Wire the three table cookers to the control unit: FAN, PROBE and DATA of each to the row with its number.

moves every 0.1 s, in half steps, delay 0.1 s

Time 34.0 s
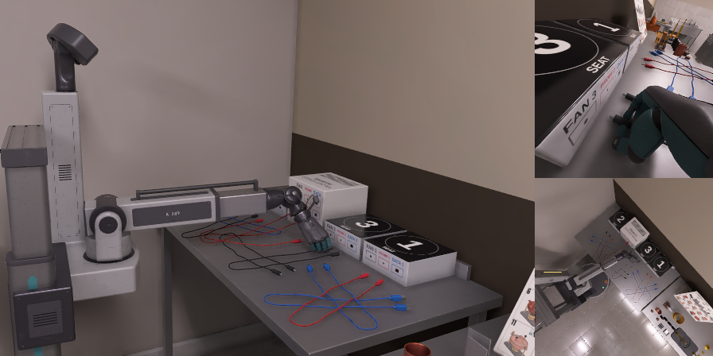C514 R557667677533592522545505411000t518534604i519560604m506536587r492531578l482532570e501623681

R500500500m500498496r500499496l502499496
R500490500t501507496i501493496m500498496r500499496l502500496
R498478500t500504498i501496499m500498496r500499496l502500496
R494468501502500500500i501496498m500499496r500499496l501499496
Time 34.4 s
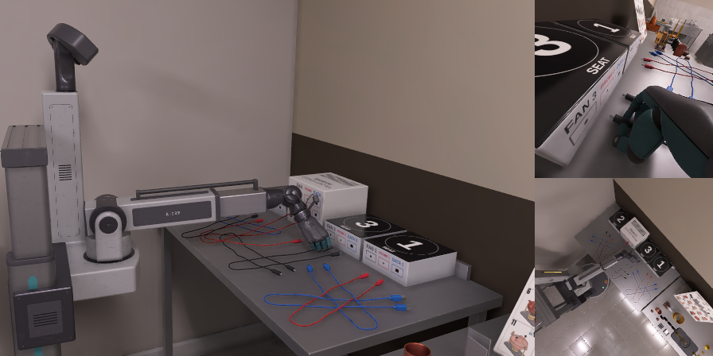C514 R557666677533592522545505411000t518536603i519559603m506534582r492530574l483531565e501622681

R491464506505500503500m500499496r500499496l500499496
R486472513514498509500i501494496m500499496r500499496l500499496
R481482518521496514500m500499496r500499496
R478488521524496515500t500504497i501493496m500499496r500499496l501500498
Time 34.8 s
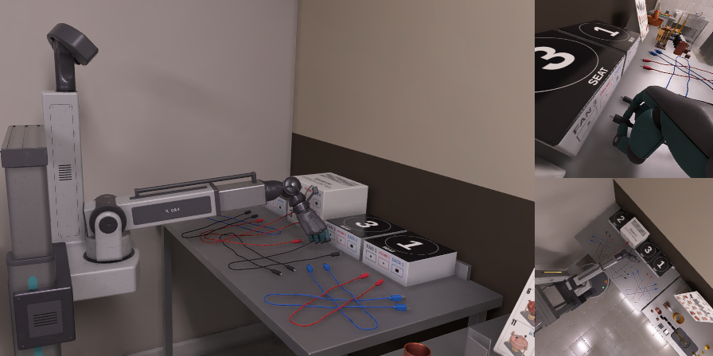C514 R554659679529591530546514412000t518536604i519560603m506533577r492529569l483530560e500615680

R480490521523496513500m501499496r500500496l500501498
R491498514516496509500m501500496
R500504508508498507500t500503497i501494497r500500497
Rm500500497r500500497
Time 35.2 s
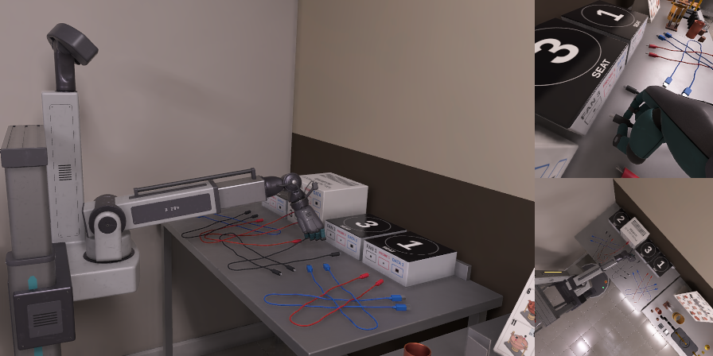C514 R550658684520588543546530417000t518536603i519559603m507532572r492529566l483531557e500611677

R502500502m500500498
hold
hold
R511500506502498500500
R521500512
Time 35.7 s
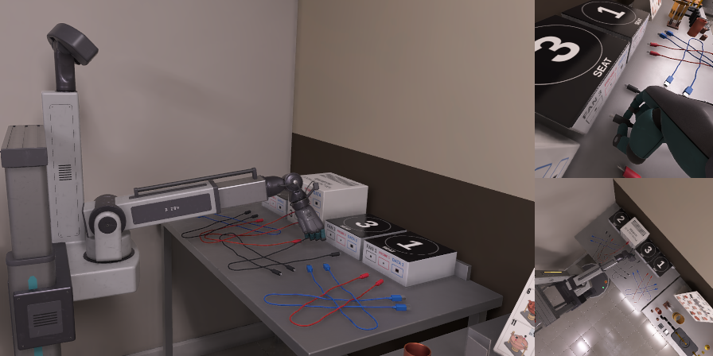C514 R550658684519588543546531417000t518536603i519560603m507532570r492528564l483531557e501611677

R525500513
R525500511500498500500
R518502506
R509502504
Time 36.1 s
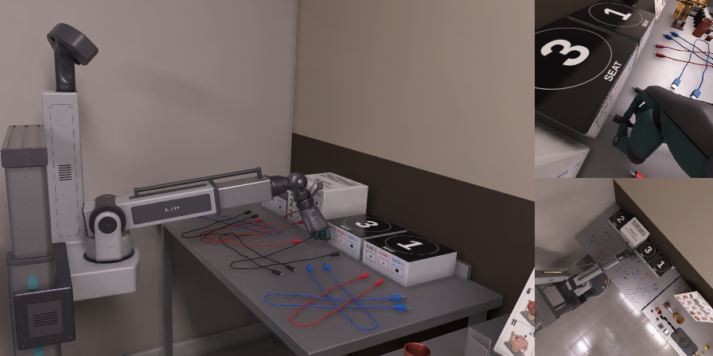C514 R554658687519588544547531417000t518536603i519560603m507532570r492528564l483531557e506610679

R507500503
R507500503
R507500503
R507500505i501493496
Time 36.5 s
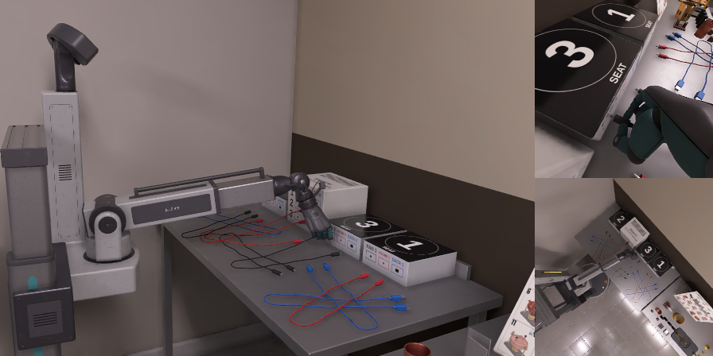C514 R556658688519588544547531418000t518536603i519560603m507532570r492528564l483531557e508611680

R507500503t501505497i502491495
Rt501507496i502490493
Rt501508495i503488492
Rt501510494i503487492
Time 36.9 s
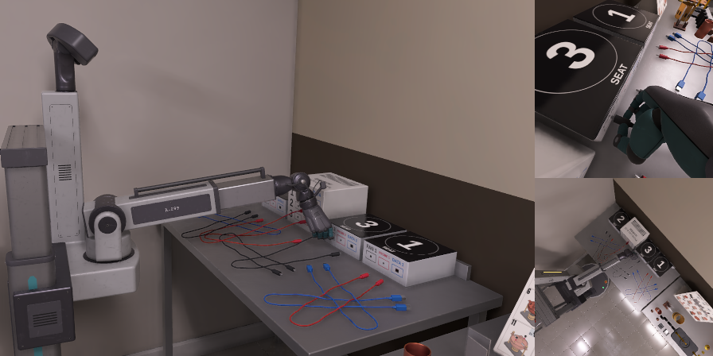C514 R557658688519588544547531418000t518536603i519559603m507532570r492528564l483531557e508610680

R505502503t502514491i504484489
R505502505t502517489i504482487
R508502507t503520487i505480485
R509502506t503521487
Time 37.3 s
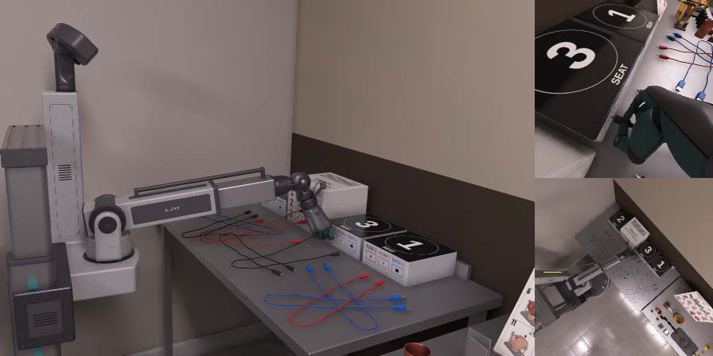C514 R557658688519588544547531418000t517536603i519558602m507532570r492528564l483531557e508611680

R512502508
R512504510
R513504512
R513504514t506521485i504481487
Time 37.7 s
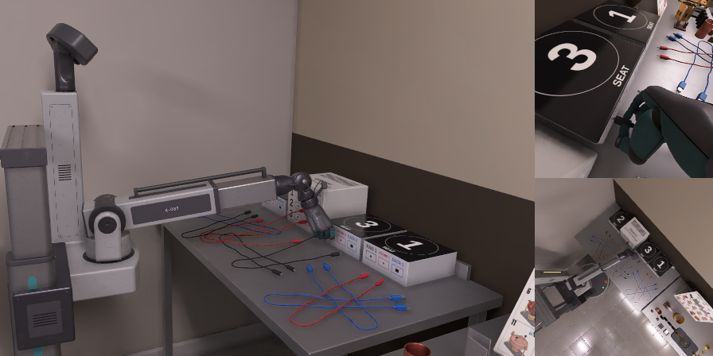C514 R558658688519588544547531417000t515537604i519557601m507532570r492528564l483531557e509611680

R515506513
hold
hold
R512502510500498500500
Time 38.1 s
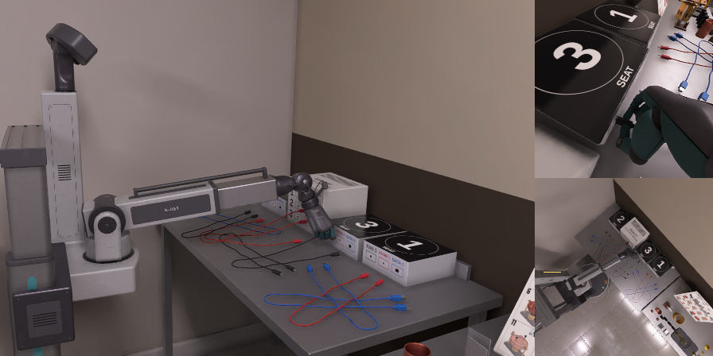C514 R559658689519588544547531417000t514537604i519558602m507532570r492528564l483531557e510611681

hold
hold
R509500512
R507500513
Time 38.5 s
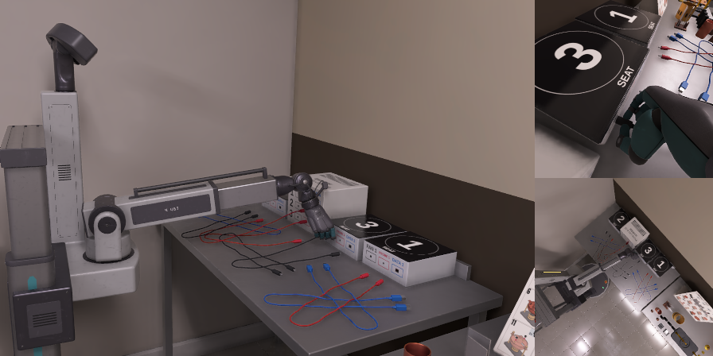C514 R559658689520587544547531417000t514537604i519558602m507532570r492528564l483531557e510611681

R507500513
hold
hold
R504500509
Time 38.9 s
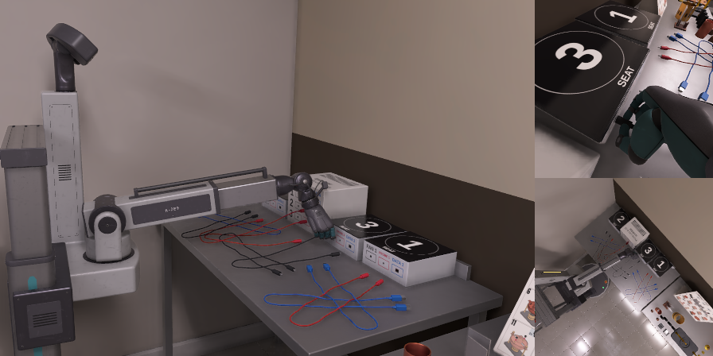C514 R559658689520587544547531417000t515537604i519558602m507532570r492528564l483531557e510611681

R500500508t504516490i503485490
R499500506t501506497i501494497r500500499
Rt499500500i500501500r500500501
Rt499499499r499500500
